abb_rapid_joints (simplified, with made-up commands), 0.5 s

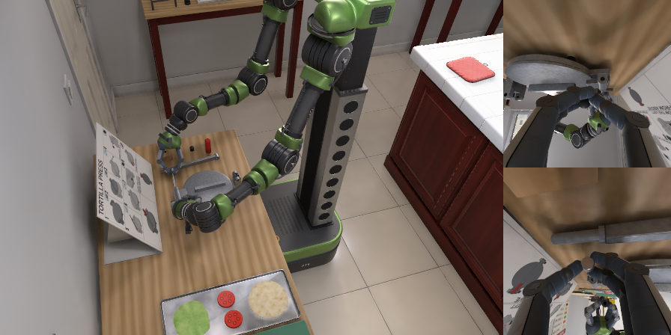R joints -25 15 84 9 -40 -144, 613 113 918, 12 61 -78, -99 4 -12, 7, tips 0 -13 144, 12 13 146, -12 8 146. L joints 31 25 71 63 -87 158, 586 310 958, -12 -77 -63, 98 -20 5, 1, tips 0 11 144, 12 2 142, -12 -16 147. Torso joints 683. Base. Camera 640 1238 2133, -20 -64 -74, -96 28 2
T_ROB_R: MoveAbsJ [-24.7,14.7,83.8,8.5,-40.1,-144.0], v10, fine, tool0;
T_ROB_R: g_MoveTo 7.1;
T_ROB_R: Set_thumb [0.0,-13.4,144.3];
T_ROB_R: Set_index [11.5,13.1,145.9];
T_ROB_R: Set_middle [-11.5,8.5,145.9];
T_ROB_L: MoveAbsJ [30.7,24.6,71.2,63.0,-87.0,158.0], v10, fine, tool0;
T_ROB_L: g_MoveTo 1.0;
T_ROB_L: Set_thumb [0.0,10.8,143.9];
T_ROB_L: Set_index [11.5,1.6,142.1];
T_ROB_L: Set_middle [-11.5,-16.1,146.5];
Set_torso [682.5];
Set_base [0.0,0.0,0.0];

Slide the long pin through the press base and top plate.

T_ROB_R: MoveAbsJ [-24.6,14.6,84.0,8.6,-40.1,-144.0], v10, fine, tool0;
T_ROB_R: g_MoveTo 0.0;
T_ROB_R: Set_thumb [0.0,-1.4,139.3];
T_ROB_R: Set_index [11.5,-0.1,140.7];
T_ROB_R: Set_middle [-11.5,-0.3,142.1];
T_ROB_L: MoveAbsJ [30.8,30.0,54.7,63.2,-79.8,156.8], v150, fine, tool0;
T_ROB_L: g_MoveTo 0.0;
T_ROB_L: Set_thumb [0.0,3.4,141.5];
T_ROB_L: Set_index [11.5,2.5,142.6];
T_ROB_L: Set_middle [-11.5,-1.1,140.5];
Set_base [0.1,0.0,0.0];
